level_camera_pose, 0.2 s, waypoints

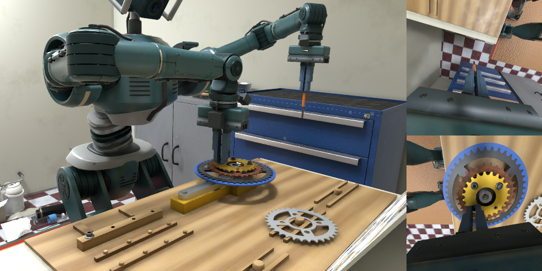R 50 237 782, 0 100 0, 88 0 -47, 8. L 312 88 1052, 0 100 0, -76 0 65, 4. Base. Camera 321, 1 23 97, 100 -4 0
R512559446500600500588500453008 L578522513500600500424500565004 B500500500

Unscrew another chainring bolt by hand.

R513559446500600500600500505006 L578522513500600500424500565000
